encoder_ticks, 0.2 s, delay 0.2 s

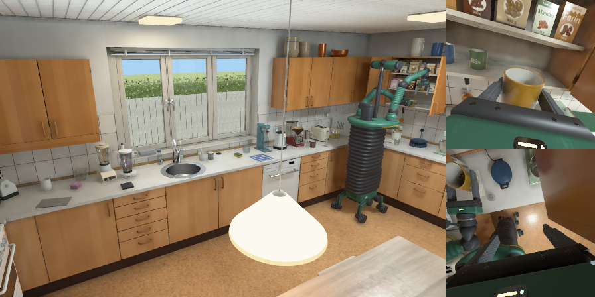R joints 24 5 4 62 0 113 -20, 377 -316 737, 0 0 -100, 0 -100 0, 110. L joints 7 48 73 111 39 -75 115, 599 -140 583, 97 -18 -14, -18 -98 0, 78. Torso joints 900. Base. Camera -3364 -2038 1161, 49 82 -30, 86 -51 -1
2325,2104,2097,2753,2044,3335,1819,110,2131,2596,2875,3310,2490,1189,3361,78,900,0,0,2048

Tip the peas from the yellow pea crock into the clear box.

2326,2100,2095,2757,2046,3334,1817,110,2130,2594,2876,3312,2491,1187,3361,66,900,-90,4,2090
